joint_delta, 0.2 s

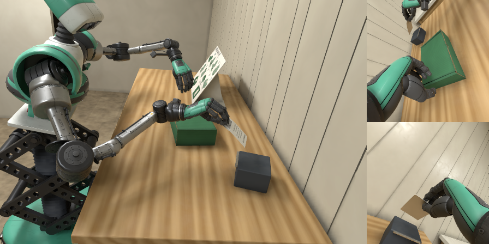R joints 40 51 -36 117 -35 -63 80, 646 -290 198, 83 -30 -47, 44 -16 88, 0, tips 15 40 124, 21 53 125, 4 52 125, -13 50 121, -27 49 110. L joints 81 54 -56 102 96 -67 -38, 557 141 152, 20 -4 -98, -23 97 -9, 32, tips 15 -23 125, 21 -70 126, 4 -71 126, -13 -71 122, -28 -73 109. Torso joints 169. Base. Camera 357 -1090 589, 16 88 -44, 99 -14 9

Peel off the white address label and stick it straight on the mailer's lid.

R528454458520496489467501t500503499i500497499m501498500r500500500l500500500 L501500500500500500500501t500500500i500500500m500500500r500499500l500500500 B500500500
